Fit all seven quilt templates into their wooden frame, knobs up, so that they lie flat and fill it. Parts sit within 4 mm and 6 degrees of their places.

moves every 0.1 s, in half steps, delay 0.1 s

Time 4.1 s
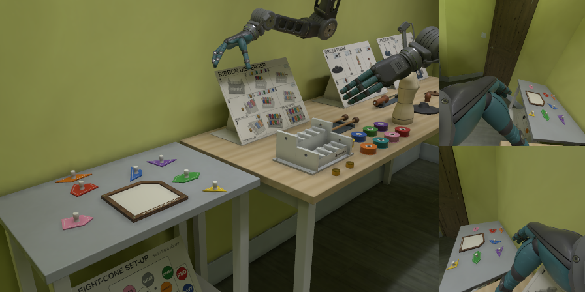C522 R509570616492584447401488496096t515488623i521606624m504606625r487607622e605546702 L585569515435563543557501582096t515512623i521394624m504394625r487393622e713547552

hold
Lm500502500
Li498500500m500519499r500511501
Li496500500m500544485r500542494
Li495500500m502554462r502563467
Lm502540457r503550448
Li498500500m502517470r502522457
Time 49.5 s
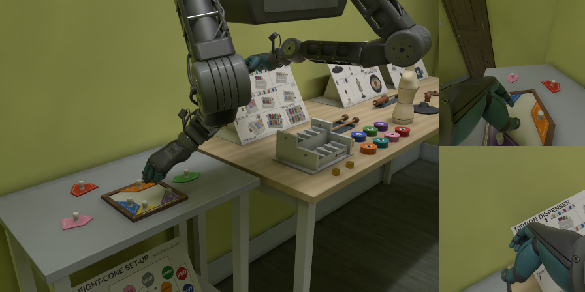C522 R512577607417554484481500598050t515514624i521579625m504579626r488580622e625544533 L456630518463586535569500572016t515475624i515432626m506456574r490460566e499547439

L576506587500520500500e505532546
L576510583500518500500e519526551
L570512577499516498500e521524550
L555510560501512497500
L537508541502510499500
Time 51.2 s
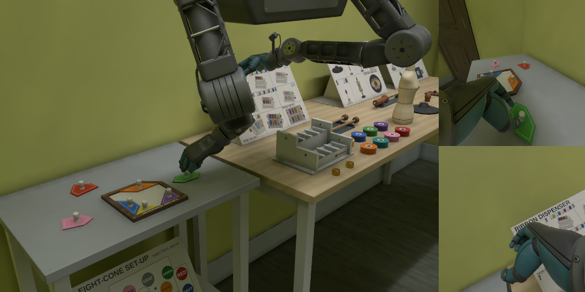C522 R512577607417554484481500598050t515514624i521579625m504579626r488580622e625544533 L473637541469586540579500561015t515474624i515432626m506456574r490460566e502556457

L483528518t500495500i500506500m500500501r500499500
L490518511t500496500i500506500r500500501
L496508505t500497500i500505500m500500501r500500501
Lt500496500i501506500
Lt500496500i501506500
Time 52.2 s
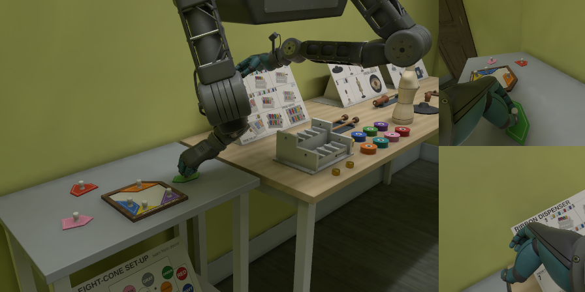C522 R512577607417554484481500598050t515514624i521579625m504579626r488580622e625544533 L470641544469586540579500561003t515467624i516442625m507456572r490460564e501558460

L500492500i502511497m500500497r500500497
L500480500t501489497m500500497r500500497
L496466498499502498500m500500497r500500497
L492452495500504500500
L482448485500510500500i501512496m500500497r500499497
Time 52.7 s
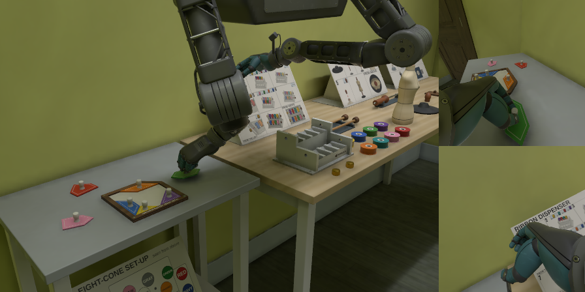C522 R512577607417554484481500598050t515514624i521579625m504579626r488580622e625544533 L470635543470586541580500560003t515467624i517442626m507456567r490460559e501557457

L467456473500516500500e464480440
L447472455500524500500m500500497e438474425
L430488446500532500500m500500497r500499499e419466416
L423496439500536500500e405454413
L421498438500538500500
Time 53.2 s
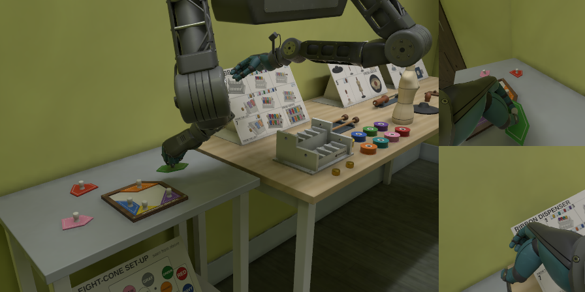C522 R512577607417554484481500598050t515514624i521579625m504579626r488580622e625544533 L457628533480586546591499541003t515467624i516442626m507456563r490458556e485549439

L419498437502540499500
L419500437502540499500
L421502438500538500500e387422449
L423502442499538498500
L431510448499534498500
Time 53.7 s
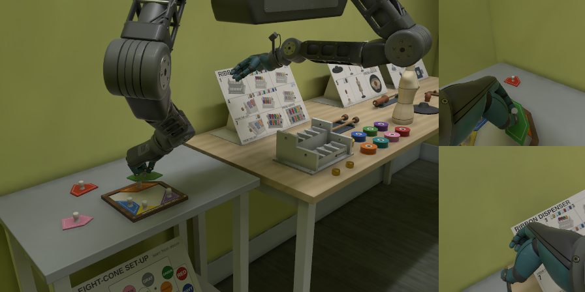C522 R512577607417554484481500598050t515514624i521579625m504579626r488580622e625544533 L435628516499586550600498505003t515467624i516442626m507456563r490458556e458531425

L445518456499526498500
L466528471500516500500
L483532484500508500500
L492530495500504500500
L499524498e502514508
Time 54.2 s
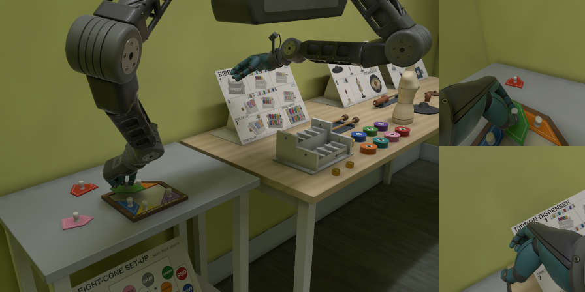C522 R512577607417554484481500598050t515514624i521579625m504579626r488580622e625544533 L429635511505586550600497495003t515467624i516442626m507456563r490458556e452527424

L500516500
hold
hold
hold
L496502498502496503500
L494504494501492506500
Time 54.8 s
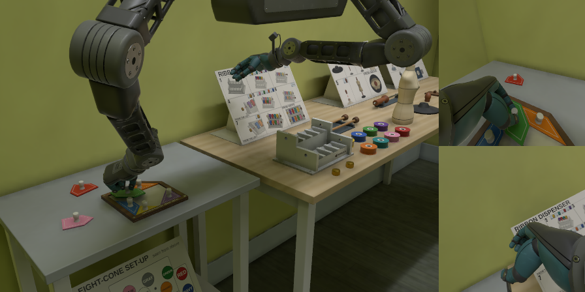C522 R512577607417554484481500598050t515514624i521579625m504579626r488580622e625544533 L429637511505586550600498495003t515467624i516442626m507456563r490458556e452529425

L497508495500492504500
L499508498
L498508501
L500506500
L497504499
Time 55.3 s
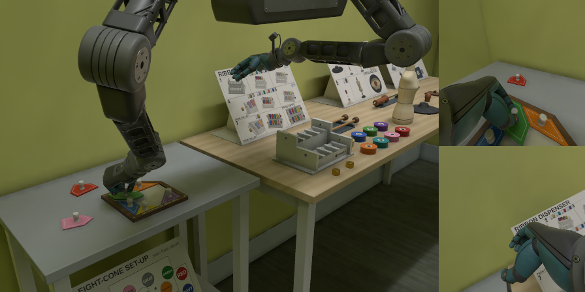C522 R512577607417554484481500598050t515514624i521579625m504579626r488580622e625544533 L428639510500586551600500499003t515467624i516442626m507456563r490458556e455531425

L496502500t503489496i502511496m500499500r500499499
L494502501
Lt501491497i501508497
L500502500t500497499i500503499r500501501
Lt499501500i500499500m500501500
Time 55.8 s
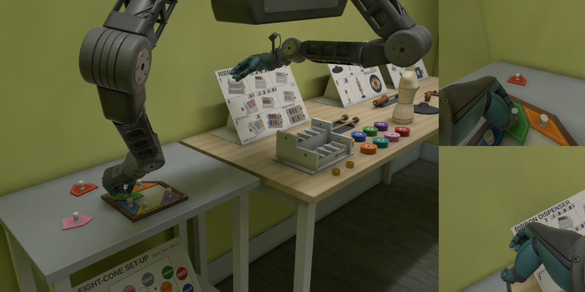C522 R512577607417554484481500598050t515514624i521579625m504579626r488580622e625544533 L427639510501586551600500499004t515468624i516442625m507455563r490457555e455531426

Lt500503500i500497500
Lt500505500i500495500
Lt500506500i499492500m500502503r500501504
Lt500502500i499494500m500501507r500501505
Li499497500m500499506r500501505
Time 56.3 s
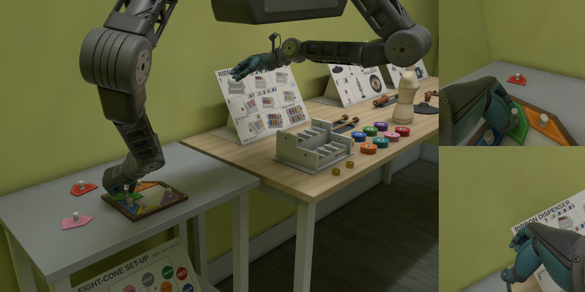C522 R512577607417554484481500598050t515514624i521579625m504579626r488580622e625544533 L427639510500586551600500499013t515474624i515435626m507457565r490459559e455531426

Lm500500504r500501505
Li500501500m499500502r500501504
Lm499500502r500500503
Lm500499503
Lm500500502r500500501
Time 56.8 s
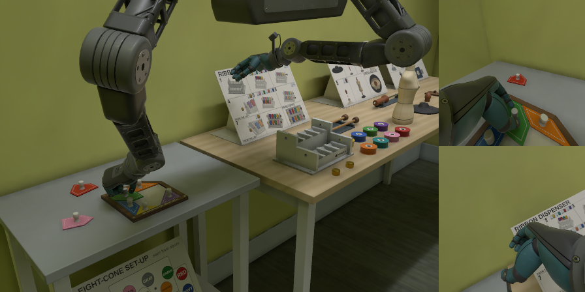C522 R512577607417554484481500598050t515514624i521579625m504579626r488580622e625544533 L427639510500586551600500499013t515473624i515434626m506457572r490460565e455531426

Lm500500502
L500494500t500502501i500498500m500500502
L500482500
L500468500500498500500t500501500
L498456501500496500500
L495460503502492499500e485478490
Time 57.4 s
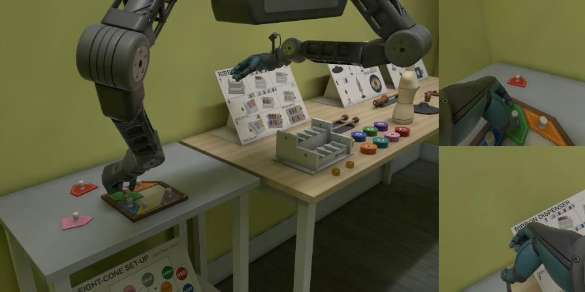C522 R512577607417554484481500598050t515514624i521579625m504579626r488580622e625544533 L427634510500586550600500500015t515474624i515432626m507457574r490460566e453528424

L488472507502484499500e495494499
L481488511502474499500e511516507
L478496513501466502500e526532512
L474500516501462502500
L474500516501460502500
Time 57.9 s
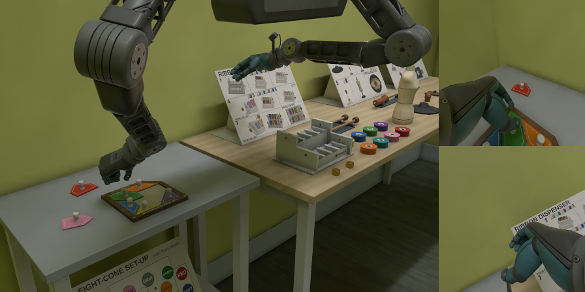C522 R512577607417554484481500598050t515514624i521579625m504579626r488580622e625544533 L423630513490586551598500519015t515474624i515432626m507457574r490460566e456532425

L473500517502460499500
L473500517502460499500
L471500518500460500500
L473500517501460502500e530550542
L474500518501460502500e526548547
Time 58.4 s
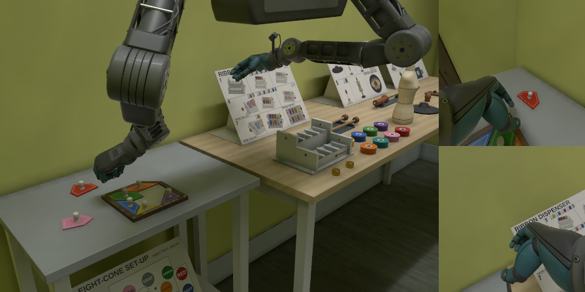C522 R511577607417554484481500598050t515514624i521579625m504579626r488580622e625544533 L415630517473585545586500551015t515474624i515432626m507457574r490460566e465544433

L473500517501460502500e524548551
L473500517500460500500e524548555
L473500517500460500500e520546560
L472500519500460500500e516542565
L472500519501458502500e514540569
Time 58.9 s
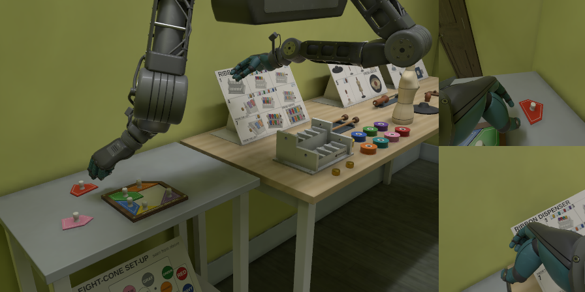C522 R512577607417554484481500598050t515514624i521579625m504579626r488580622e625544533 L408630521459585534563500577015t515474624i515432626m507457574r490460566e471555447

L472504519501460502500
L473508517501460502500
L473510517500462500500
L475510517500464500500
L481510514500472500500
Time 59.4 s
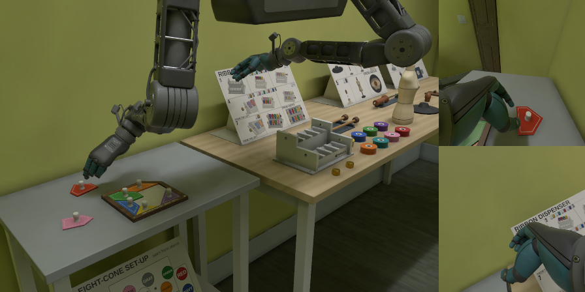C522 R512577607417554484481500598050t515514624i521579625m504579626r488580622e625544533 L401631525449584519534500594015t515474624i515432626m507457574r490460566e472563466

L487508510501482502500
L495506503500490500500
hold
L498500501
hold
